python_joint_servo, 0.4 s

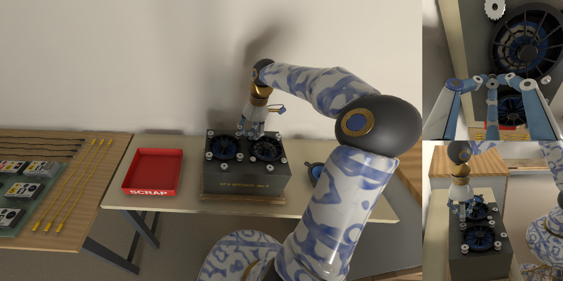R joints 33 30 51 89 -24 73 -130, 536 26 212, 0 0 -100, -88 48 0, 19, tips 0 -18 146, 15 9 146, -15 9 146. Torso joints 486. Base. Camera 20 155 710, 69 4 -73, 5 -100 0
arm.servo_j([0.576, 0.523, 0.893, 1.546, -0.417, 1.272, -2.271])
arm.gripper.move(0.019)
arm.move_thumb(0.000, -0.018, 0.146)
arm.move_index(0.015, 0.009, 0.146)
arm.move_middle(-0.015, 0.009, 0.146)
torso.move(0.486)
base.move(0.000, 0.000, 0.000)

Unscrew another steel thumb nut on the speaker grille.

arm.servo_j([0.556, 0.509, 0.860, 1.545, -0.395, 1.268, -2.143])
arm.gripper.move(0.023)
arm.move_thumb(0.000, -0.020, 0.146)
arm.move_index(0.016, 0.009, 0.146)
arm.move_middle(-0.016, 0.009, 0.146)
